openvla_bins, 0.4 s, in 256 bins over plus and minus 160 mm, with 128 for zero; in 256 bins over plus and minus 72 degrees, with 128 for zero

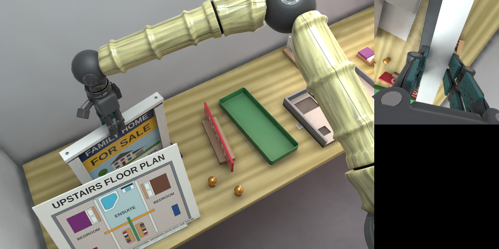R -220 -5 1044, 7 58 81, -61 -62 49, 35. Base. Camera 1144, -6 -58 -81

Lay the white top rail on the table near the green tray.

127 120 116 128 128 128 0 128 128 128
